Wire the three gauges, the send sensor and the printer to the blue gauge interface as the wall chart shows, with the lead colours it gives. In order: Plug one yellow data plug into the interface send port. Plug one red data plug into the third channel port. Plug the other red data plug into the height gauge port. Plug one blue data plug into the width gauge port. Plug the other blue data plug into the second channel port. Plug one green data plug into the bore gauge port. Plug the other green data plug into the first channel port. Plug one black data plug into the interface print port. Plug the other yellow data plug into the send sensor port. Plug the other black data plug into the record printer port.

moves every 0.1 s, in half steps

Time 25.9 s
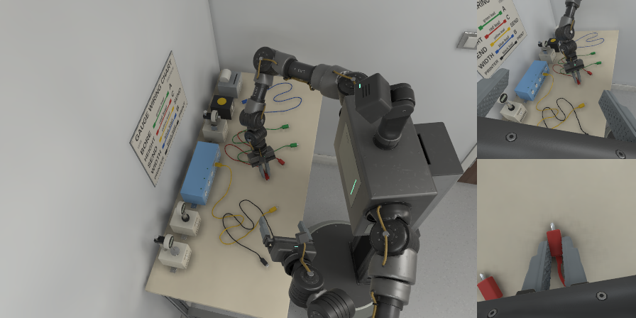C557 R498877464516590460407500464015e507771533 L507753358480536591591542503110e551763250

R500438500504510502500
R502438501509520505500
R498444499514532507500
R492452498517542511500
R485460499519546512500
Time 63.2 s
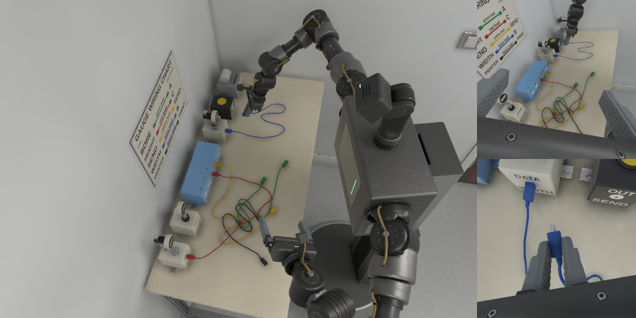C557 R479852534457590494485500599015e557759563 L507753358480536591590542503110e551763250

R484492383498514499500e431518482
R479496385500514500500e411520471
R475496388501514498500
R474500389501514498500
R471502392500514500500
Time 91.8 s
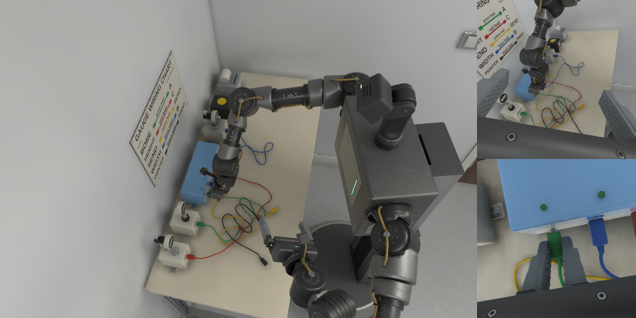C557 R438867439457590510523500597015e482765477 L507753357480536591590543503110e551764250

R477502506
R474502507
R473502508
R473502508
R497502501500500500500
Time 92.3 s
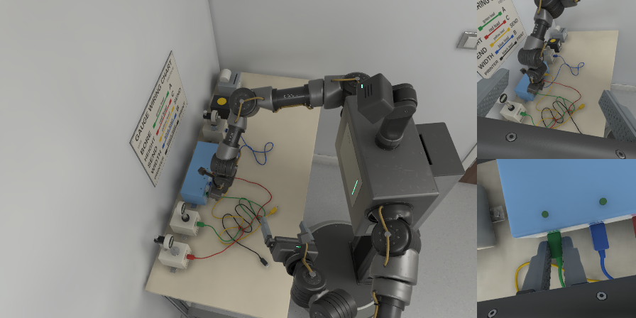C557 R437867439458590511524500597015e482765477 L508753357480536591590543503110e551764250

R496502503501500503500
hold
hold
hold
hold
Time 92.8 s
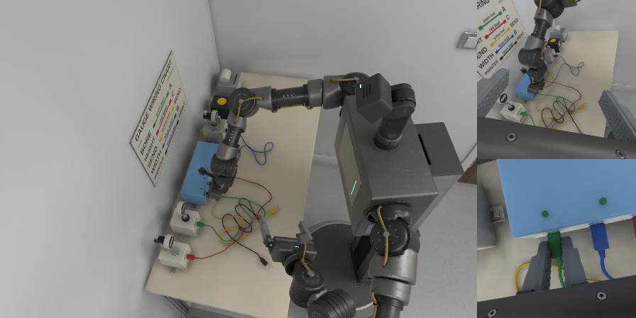C557 R437867439458590511524500597015e482765477 L507753357480536591590543503110e551764250

R499502502500500504500
R502502501
hold
hold
R503500499501500498515
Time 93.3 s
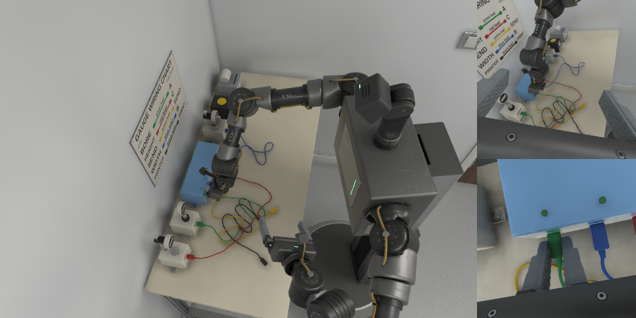C557 R437867439456589511524500597015e482765477 L507753358480536591591542503110e551764250

hold
hold
hold
R502496501
R510480498
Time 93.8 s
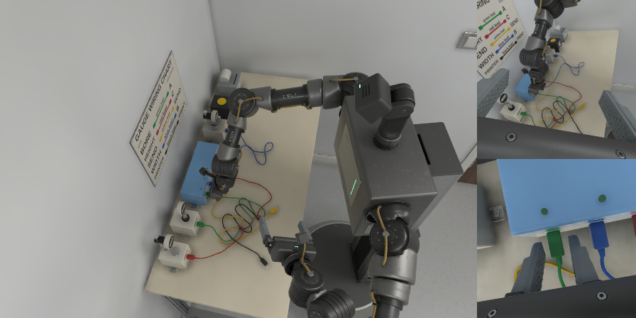C557 R438867439456589511524500597030e482765477 L507753358480536591591542503110e551764250

R518462496500498500500
R530444491500488500500
R538440488503474499500
R544448476505460498500
R552462462508450497500
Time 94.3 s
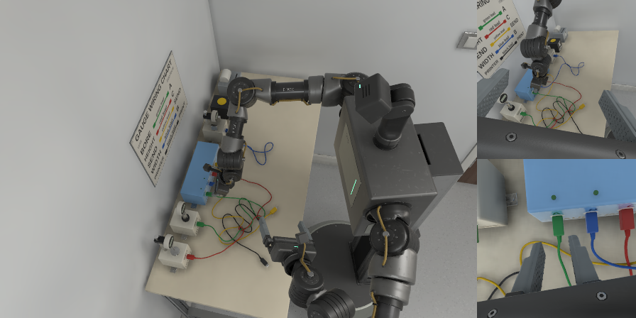C557 R444856437455589507513499599030e481756481 L507753358480536591591542503110e551764250

R556478450511444497500e498468486
R556488446511444497500e498476478
R554492445511444497500e499482477
R555494443509444496500e498488478
R551494441509442496500e496488473
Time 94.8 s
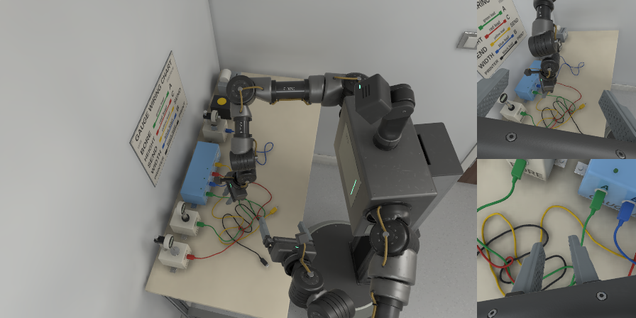C557 R457852425457590494467490594030e481750477 L507753357480536591591542503110e551764250

R550496438509442496500e498490470
R547498436509442496500e496492464
R543498435509444496500
R539500435509444496500
R538500432506444497500
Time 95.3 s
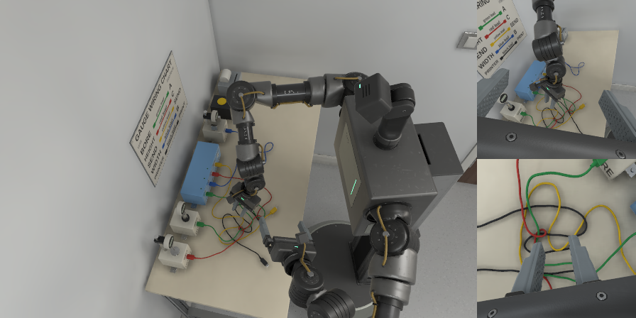C557 R469851408467593482423485562030e481748468 L507753357480536591590542503110e551763250

R534500430505442496500
R532500431504442493500
R532500431502442492500
R535502433502442492500e504496457
R537506434500444491500
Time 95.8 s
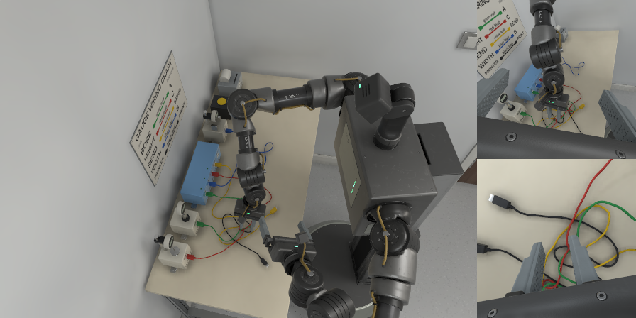C557 R477851392481595473404487523030e481748459 L507753358480536591591542503110e551763250

R536506435497444492500
R538508436496444491500
R539510439494442490500
R540514442493444487500
R539516443491444486500e509532462
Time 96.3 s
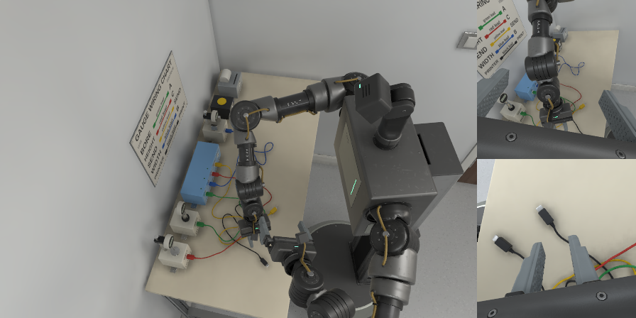C557 R487854375506594467404496471030e483751448 L507753358480536591591542503110e551763250

R534526452489446487500e509548471
R526536464489450487500e510560476
R515538481491466491500e509558487
R505534494496484495500e506544492
R502522501
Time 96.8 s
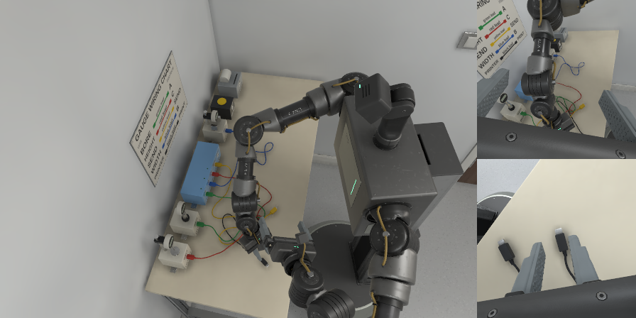C557 R493861368525591466419500441030e485763443 L507753357480536591590542503110e551764250

hold
hold
hold
R496520498500494500500
R495540497500490500500e512536486
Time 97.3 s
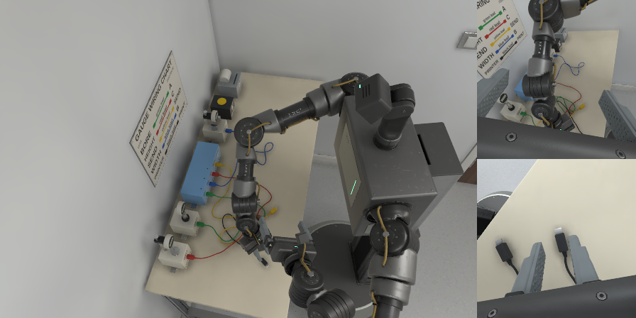C557 R493863368525591466420500440030e486764442 L507753357480536591590542503110e551764250

R496556498e515554485
R497556501499496502500e514554491
R499550502e513548496
R500538500e513544498
R500526500
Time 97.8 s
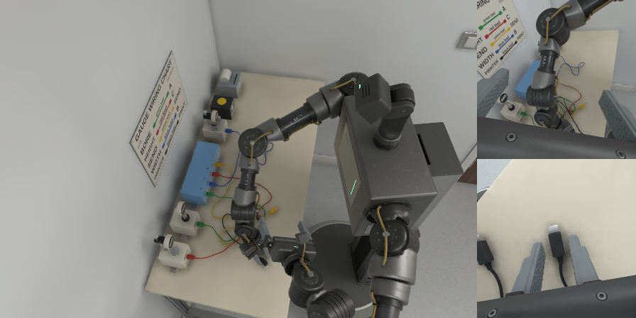C557 R492876367527590467423500436030e489777440 L507753358480536591591542503110e551764250

R500514500
R500506500
hold
hold
R500500500500500500470
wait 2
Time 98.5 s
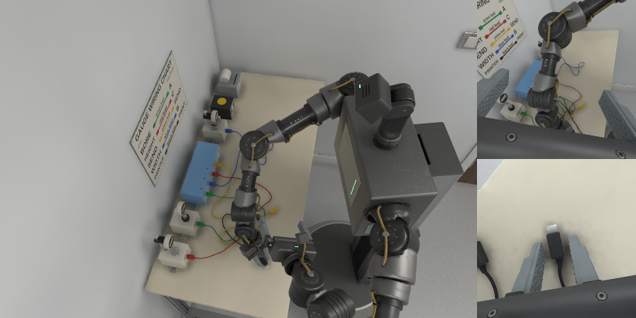C557 R492878367527591467423499436029e490779440 L507753358480536591591542503110e551764250

hold
hold
hold
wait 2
R502476501
R501452503500502500500
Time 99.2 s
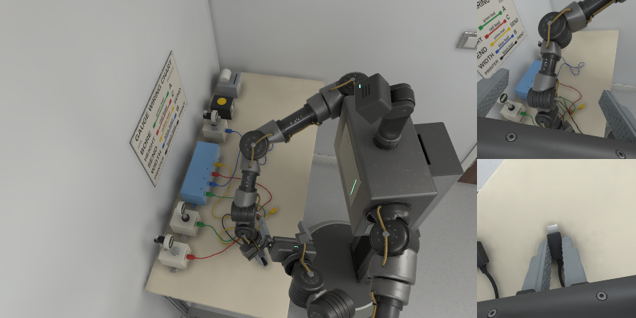C557 R492878367527591467423500436015e489778440 L507753358480536591591542503110e551764250

R498430504504512502500
R497424510506522505500
R493428535511536510500
R485440562513546514500
R480454582512552515500
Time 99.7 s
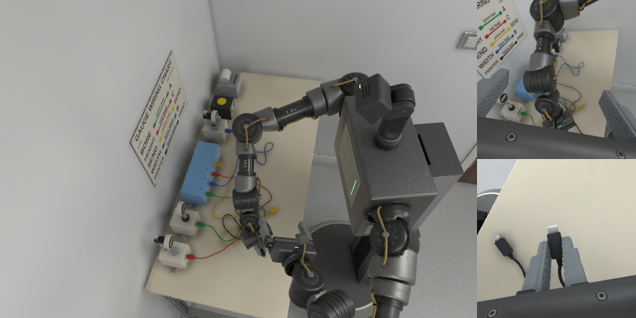C557 R490860373513594468411497455015e484766450 L507753357480536591590542503110e551764250

R477464592510556515500
R476472598509558514500
R476476598507558513500
R478480599504558513500
R478484602502558513500
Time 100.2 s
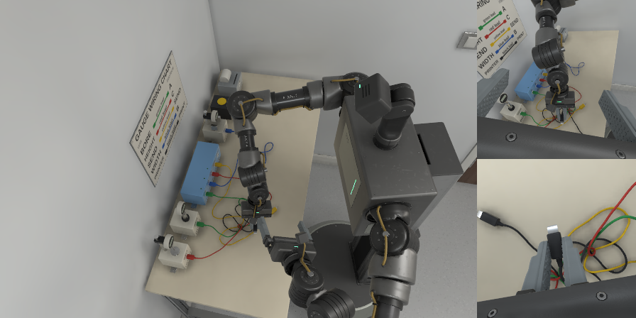C557 R484853396488596474401487501015e481760469 L507753358480536591591542503110e551764250

R479488604499558511500
R480490607497558510500
R482494608496558507500e508486567
R481496610496560507500
R481500610495560506500
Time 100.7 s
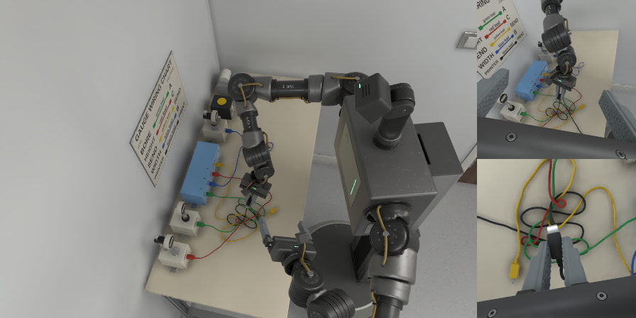C557 R480851420471594481412481544015e482757487 L507753358480536591591542503110e551763250

R480502611492560507500
R478506611490558506500
R476510611488558505500
R474514610487558502500
R470516609487558502500e540506587
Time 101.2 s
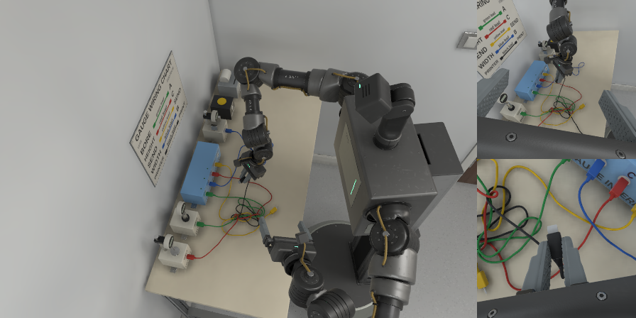C557 R474852449459591492449485585015e489760509 L507753358480536591591542503110e551763250

R467520607487558502500
R463524605487558502500
R461528604488558501500
R458530602488558501500
R453538595488558501500
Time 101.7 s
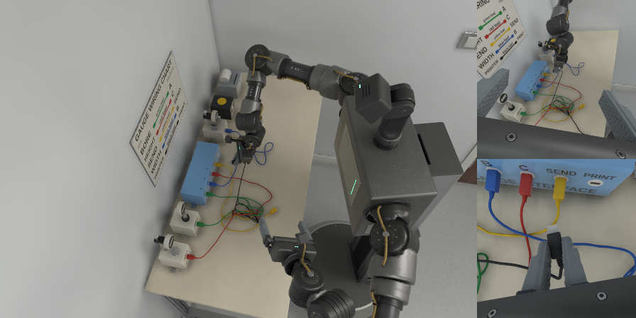C557 R464858475457590503496494600015e500763526 L507753358480536591591542503110e551764250

R451544580490556502500
R458542550493538501500e504520500
R470532523497518501500
R486518506
hold
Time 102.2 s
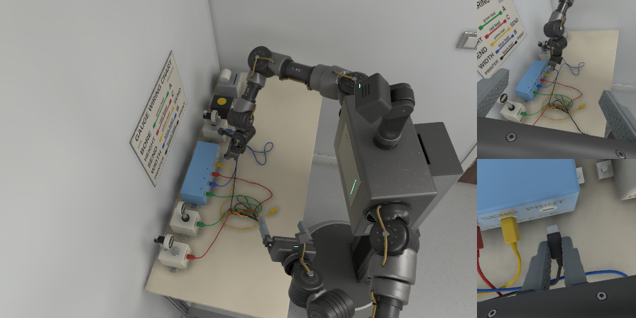C557 R456867486459590510524500597015e502767528 L507753358480536591591542503110e551763250

R500500500500500500500
hold
hold
R497498501
R495498502
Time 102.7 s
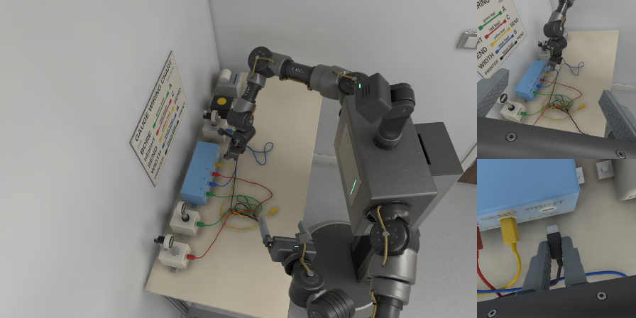C557 R455867486459590510524500597015e502767528 L507753358480536591591542503110e551763250

R491498504
R488500505
R487500504
R487500502
R487500502
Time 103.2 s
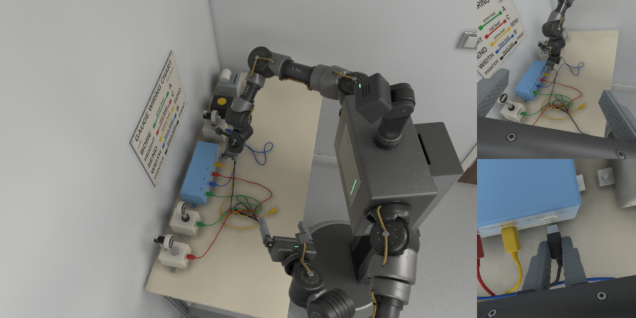C557 R453867487459590510524500597015e502767527 L507753358480536591591542503110e551763250

R487498502
R487498502
R489500503
R487500504
R486500506
